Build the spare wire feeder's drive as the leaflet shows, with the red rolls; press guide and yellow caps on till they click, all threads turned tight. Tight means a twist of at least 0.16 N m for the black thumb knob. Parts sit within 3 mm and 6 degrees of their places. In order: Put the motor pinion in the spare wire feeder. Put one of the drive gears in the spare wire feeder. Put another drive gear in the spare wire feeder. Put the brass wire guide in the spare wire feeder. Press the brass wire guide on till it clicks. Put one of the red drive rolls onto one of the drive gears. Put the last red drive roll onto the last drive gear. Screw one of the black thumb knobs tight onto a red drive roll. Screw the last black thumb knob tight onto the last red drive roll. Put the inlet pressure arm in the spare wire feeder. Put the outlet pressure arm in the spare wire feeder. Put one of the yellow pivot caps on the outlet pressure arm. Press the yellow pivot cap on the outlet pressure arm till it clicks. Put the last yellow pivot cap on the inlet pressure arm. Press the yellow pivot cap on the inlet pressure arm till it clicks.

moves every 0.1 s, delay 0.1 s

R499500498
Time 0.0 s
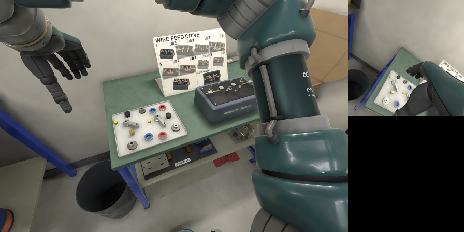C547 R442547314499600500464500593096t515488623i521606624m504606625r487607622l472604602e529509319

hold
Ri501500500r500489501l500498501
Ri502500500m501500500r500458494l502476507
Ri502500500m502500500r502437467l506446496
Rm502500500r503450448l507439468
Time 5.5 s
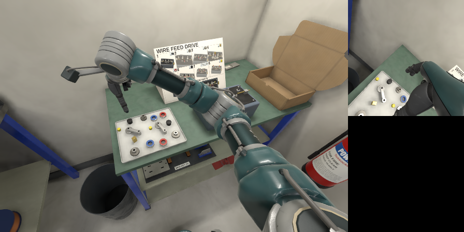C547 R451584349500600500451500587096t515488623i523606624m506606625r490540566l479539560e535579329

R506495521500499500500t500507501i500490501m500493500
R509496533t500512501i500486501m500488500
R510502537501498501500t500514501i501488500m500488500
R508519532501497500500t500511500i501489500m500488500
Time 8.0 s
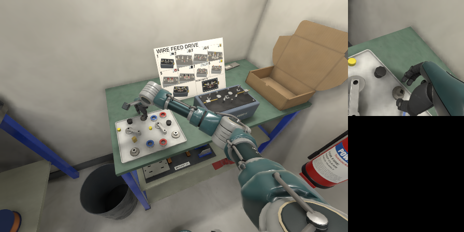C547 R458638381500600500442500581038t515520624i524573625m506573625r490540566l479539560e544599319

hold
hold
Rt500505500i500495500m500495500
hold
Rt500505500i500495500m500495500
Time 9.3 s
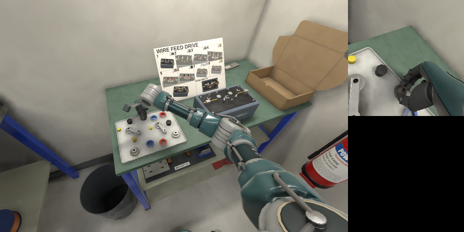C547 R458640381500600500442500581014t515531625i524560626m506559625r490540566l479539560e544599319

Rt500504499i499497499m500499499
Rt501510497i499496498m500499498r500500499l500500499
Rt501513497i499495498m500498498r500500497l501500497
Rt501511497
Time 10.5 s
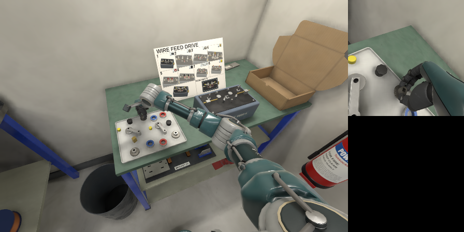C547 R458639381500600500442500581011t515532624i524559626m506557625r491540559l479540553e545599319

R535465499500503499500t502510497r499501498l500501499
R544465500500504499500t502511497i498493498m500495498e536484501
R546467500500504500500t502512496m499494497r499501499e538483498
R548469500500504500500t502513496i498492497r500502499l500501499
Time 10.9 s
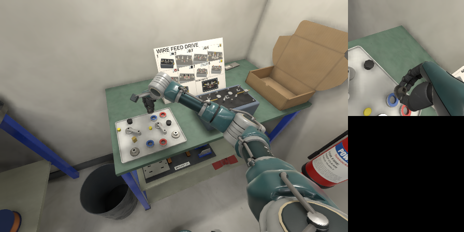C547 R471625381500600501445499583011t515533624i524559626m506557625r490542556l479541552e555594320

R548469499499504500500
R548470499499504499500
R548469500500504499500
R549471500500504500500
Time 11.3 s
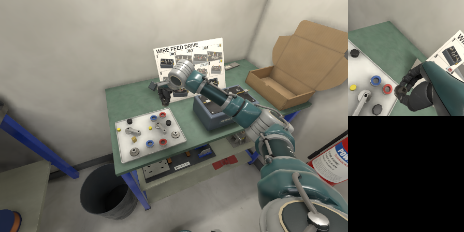C547 R490613382500600500450499586010t515533624i524559626m505557625r490543556l478542551e570588317

R550473500499504500500
R552479500499504500500
R553483500500504499500
R555489500500504500500
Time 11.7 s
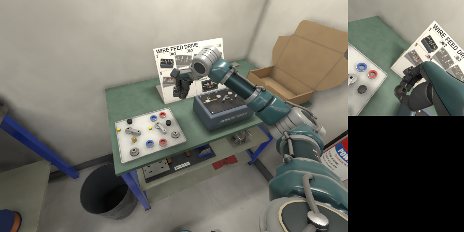C547 R511603382500600500455500589010t515533624i524559626m505557625r490543556l478542551e584581311

R556492500500504500500
R557496500500504500500
R556498499500504499500
R556499499500504499500
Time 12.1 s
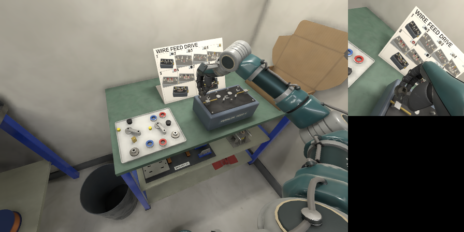C547 R533600383500600501460499591010t515533624i524559626m505557625r490543556l478542551e597574301

R556499500500504500500
R555501500500504500500
R550504500500504500500
R535511499
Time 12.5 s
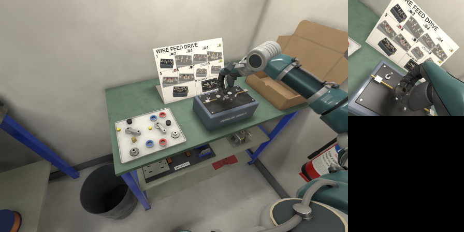C547 R556600383500600500465500594010t515533624i524559626m505557625r490543556l478542551e607565290

R520515499500502500500
R507512499
hold
R499500498
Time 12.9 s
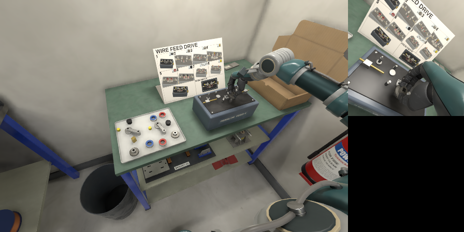C547 R566605383500600500467500595010t515533624i524559626m505557625r490543556l478542551e610560286

hold
hold
R499500499
R499502499500499500500
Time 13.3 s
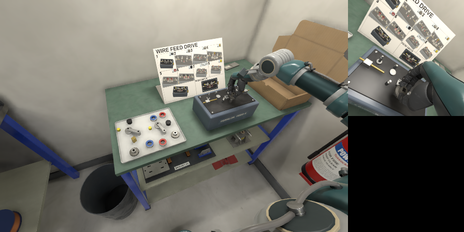C547 R566605383500600500467500595010t515533624i524559626m505557625r490543556l478542551e610560285

R499504499500498500500t501513496m500495498
R499504499
R499504499
R499505499501499500500
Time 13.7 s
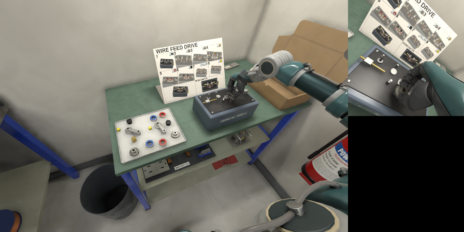C547 R566607383500600500466500594010t515533624i524559626m505557625r490543556l478542551e610561286

R499505498
R499505498
R499504498
R499504499
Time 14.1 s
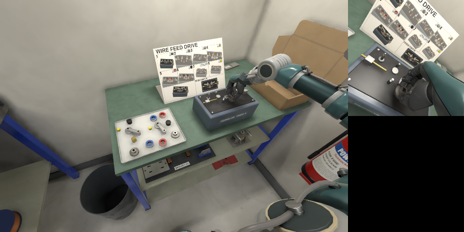C547 R566609383500600501465499594010t515533624i524559626m505557625r490543556l478542551e610561285

R499504499
R499505499
R499505498
R499505498
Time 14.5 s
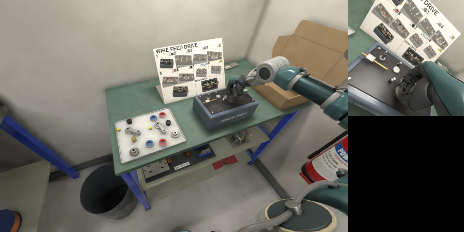C547 R566611383500600501465499594010t515533624i524559626m505557625r490543556l478542551e610561285

R499505499
R499505499
R499503499
hold
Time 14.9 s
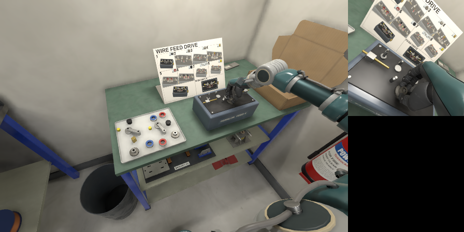C547 R566614383500600501465499594010t515533624i524558625m505557625r490543556l478542551e610562286

hold
R499501498499499500500t501506498i499496499m500498499
Rt500501500i500501500m500500501
Rt500499500m500501500
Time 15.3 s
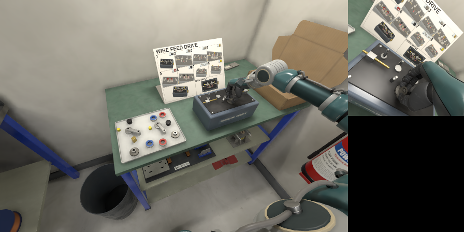C547 R566614384500600501464499593011t515532624i523559625m505557625r490543556l478542551e610562286

R499499498500501500500t500499500i500502500m500502500
R498491498t500498500i500502500m500503500
R495482497t500498500i500503500m500503500
R481477491500499499500t500492500i500509500m500511500r500498504l500499503
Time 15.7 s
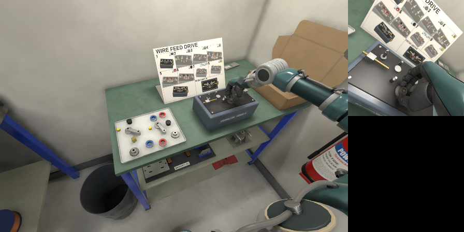C547 R566612383499600500465499594016t514530624i524561625m505560625r490543556l478542551e610562286

R466479484500497499500t501489500i500513500m500514500
R454486479500496500500t501492500i500510500r500498507l501498506
R450494477500496500500m501505500r500500504l500499504
R448501476500496500500t500499500r500500504l500500503e493512510
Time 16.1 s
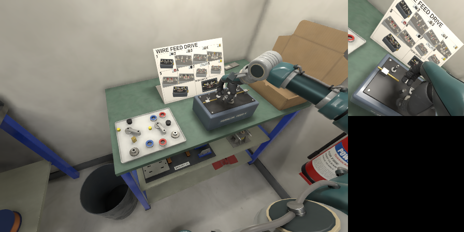C547 R552605377500600500462500592038t515520624i524573625m506573625r490541562l479540556e609562287

R447505476500496500500l500500502e490513514
R448510477500496500500r500500502e488518515
R450516477499496500500
R452523478499496500500r500499501l501500501
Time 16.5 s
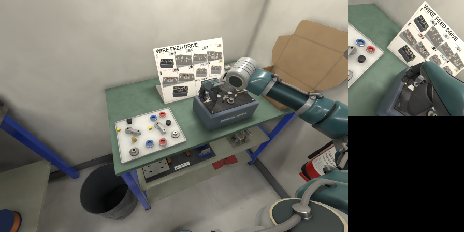C547 R531608369501600501457500590040t515519624i524574625m506574625r490541565l478540558e606568292

R454527479500497500500r500499501
R455529479500497501500
R457531479500496500500
R459533480500496500500l500499501
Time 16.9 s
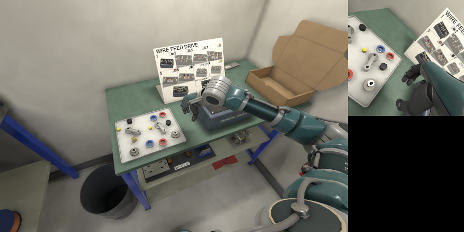C547 R513619360500600500453500588040t515519624i524574625m506574625r490540566l479540559e598579298

R462534482500496500500
R473531487
R485527492500498500500
R494516496
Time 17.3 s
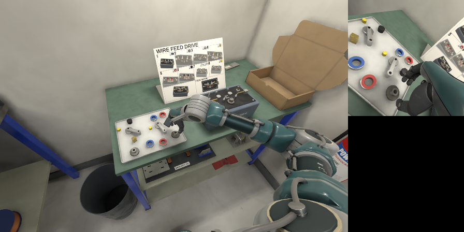C547 R500632355500600500449501586040t515519624i524574625m506574625r490540566l479539560e590591301

hold
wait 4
R500499500
hold
hold
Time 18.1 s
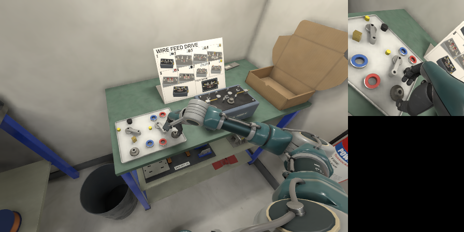C547 R500635354500600500448500585040t515519624i524574625m506574625r490540566l479539560e589593301

hold
R499506499t500505500i500495500m500495500
R499512499
R499514499t500505500i500495500m500495500
R500509499t500504500i500495500m500495500
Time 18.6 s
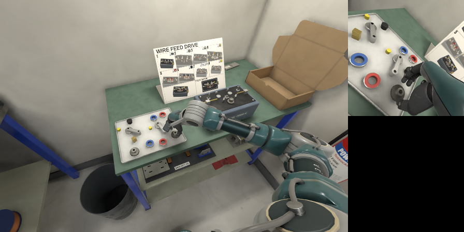C547 R500637355500600500448501586032t515523624i524570625m506570625r490540566l479539560e588594301

R500504499t500504500i500495500m500495500
R500501499t500504500i500495500m500495500
Rt500505500i500494500m500495500
Rt500505500i500494500m500495500
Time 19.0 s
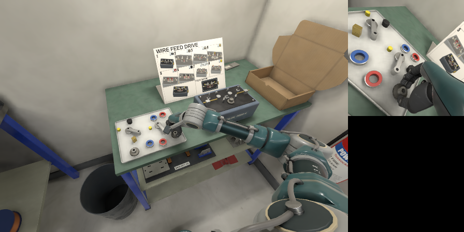C547 R500640355500600500448500585022t515528624i524564626m506564625r490540566l479539560e588594300

Rt500505500i500494500m500494500
Rt499500500m500494500
Ri500499500m500494500
Rt500507498i499496498m500498498
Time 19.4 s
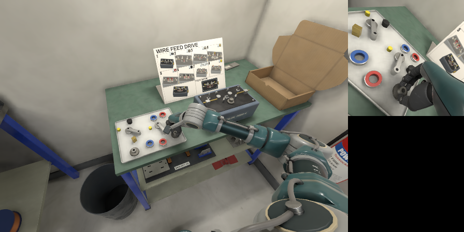C547 R500640355500600500448500585014t515530625i524559626m507558626r490540566l479539560e588594300

Rt502518495i499493497m499496497r500500498l500501498
Rt502521493i498492497m499495496r500500497l501500497
Rt502518494i498491497m499494497l501500497
Rr500500497l501501497
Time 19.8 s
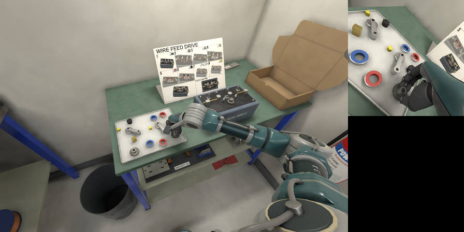C547 R500640355500600500448500585011t515532624i524559626m506557625r490540564l479539558e588594300

Rt503516495r500500497l501500497
R501494500t502514496r500500497l500500498
R504483501t502512496i499491497m500495498r500500497l500500498
R512471505t502511497m500496498l500500498
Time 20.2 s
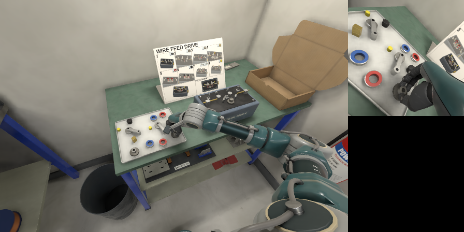C547 R500639355500600500448501585011t515533624i524559626m505557625r490540560l479539555e589594300

R522464509i499492497r500501498l500501498
R530462513i498491497
R535463516t502513496r499501498l500501499
R537464518t503514496r499501499l500501499
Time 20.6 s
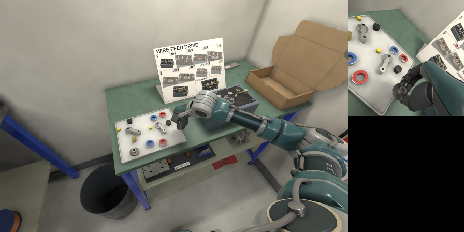C547 R508627359500600500448500585010t514532624i525559626m506556624r491541558l479540552e594586300

R538464518i497490497
R539466518r500502499l500501499
R540467518t502513496
R541470519
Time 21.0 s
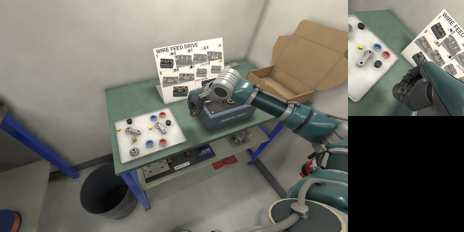C547 R523613366500600500448500585010t515533624i524560626m505556624r490542557l478541551e602575296

R543474520
R546481521
R548488522
R548494522
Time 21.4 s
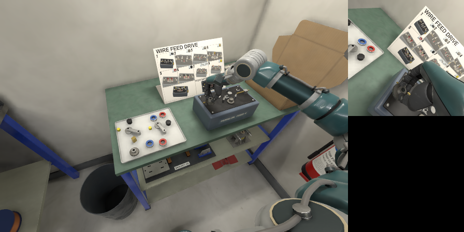C547 R541602374500600500448500585010t515533624i524560626m505556624r490543556l478542551e606567292

R548497522501501500500
R548498521
R547499521
R538503517e497502505
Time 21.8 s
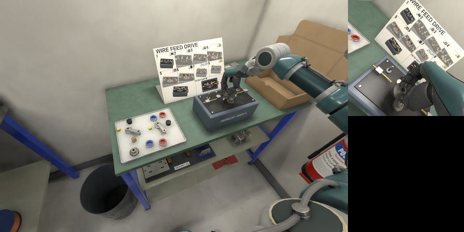C547 R561601384500600500449500586010t515533624i524560626m505556624r490543556l478542551e608564289

R526508512e497502505
R514508505
R505504501
hold
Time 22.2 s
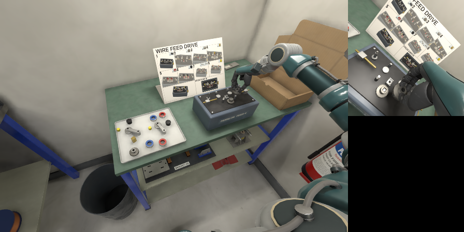C547 R573604389500600500449500586010t515533624i524560626m505556624r490543556l478542551e607565290

Rt502512497i498489496m501497500
hold
hold
hold
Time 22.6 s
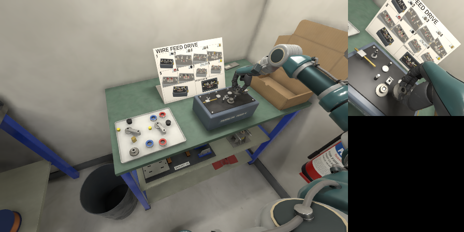C547 R573604390500600500449500586010t515533624i524559626m506556625r490543556l478542551e607565291

R499499498
R499499497
hold
hold
hold
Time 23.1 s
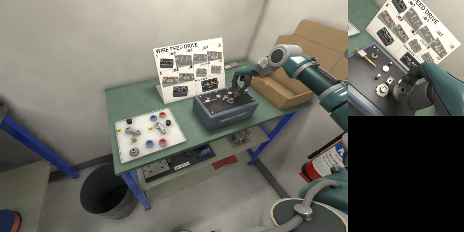C547 R573604389500600500449500586011t515532625i524559626m507556626r490543556l478542551e607565290

R499499499
R500501499
R500502499
R500504499
R499504499500499500500
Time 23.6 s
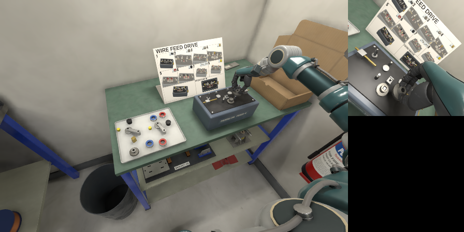C547 R573605390500600500449500586011t515532625i524559626m507556626r490543556l478542551e607565290

R499505498
R499504498500500500500
R500504498
R500504499
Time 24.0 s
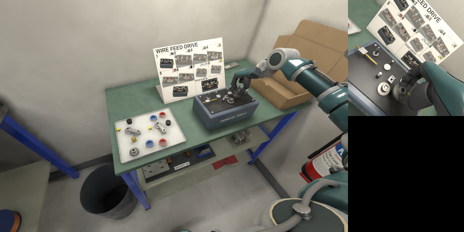C547 R573607389500600500448500585011t515532625i524559626m507556626r490543556l478542551e607565290

R500504499
R499504499
R499504498
R499504498
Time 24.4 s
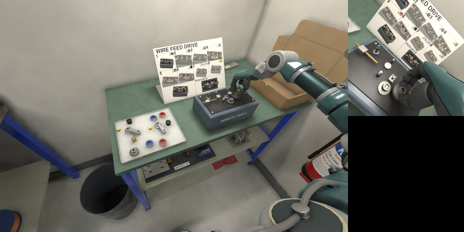C547 R573609390500600500448500586011t515532625i524559626m507556626r490543556l478542551e607566290

R499504498
R499505498
R499505498
R499504498
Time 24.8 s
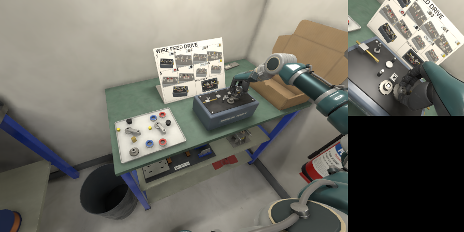C547 R573612390500600500448500586011t515532625i524559626m507556626r490543556l478542551e607566290

R499504498t503513496m500497498
R499504499
hold
R499499498
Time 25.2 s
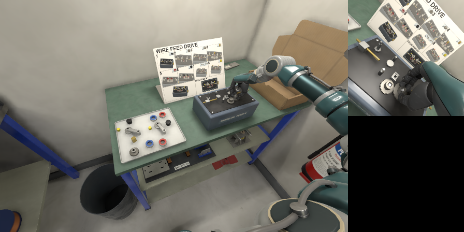C547 R573613390500600500448500586011t515532625i524559626m507556625r490543556l478542551e607566290

hold
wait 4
R499499498500499500500t503512497i498491497
Rt501505499i499496499m500499500
Rt500499500i500501500m500501500
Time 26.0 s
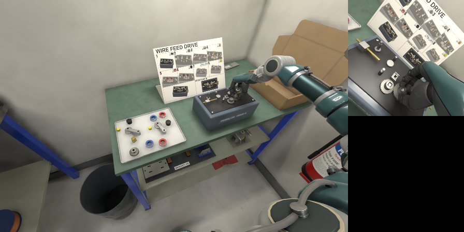C547 R573613390500600500448500585011t515532625i524559626m507556625r490543556l478542551e607566290

R498497498500501500500t500499500
R496489497t500498500i500501500m500502500
R491480495500500500500t500498500i500502500m500502500
R476477487500497500500t500497500i500504500m500503500
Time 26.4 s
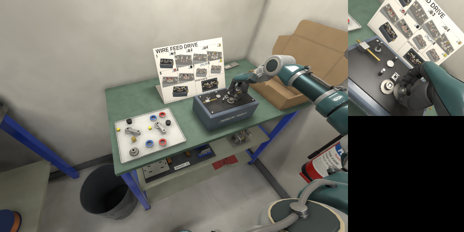C547 R572612389500600500448500586015t515530625i524560626m507559626r490543556l478542551e607566290

R461482479500495500500t500492500i500509500m500511500r500499502l500498504
R450490474500494500500t500489500i499512500m500514500r500498506l500499503
R446496473500494500500t500493500r500499504l501498506
R444499472500493500500i500505499l501499504
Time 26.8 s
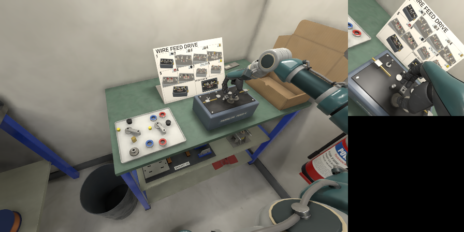C547 R559605383500600500444500583032t515523625i524569626m507569625r490542559l478540554e608564289

R444499472500493500500r500500502l500500503
R445499472500493500500l500500502
R445499472500494501500r500500502
R445501472499494501500r500500502
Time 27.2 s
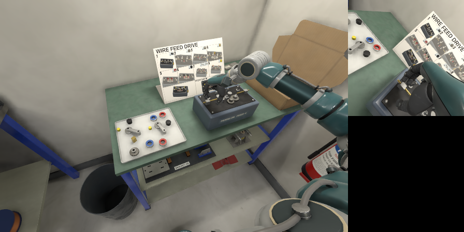C547 R537605372501600500436500577040t515519625i524574625m507574625r490541562l478540558e606567292

R445503472499493500500r500500502l501500501
R445506473500493500500r500500502e480519519
R446509473500493500500e478519519
R447513473500493500500r500499501
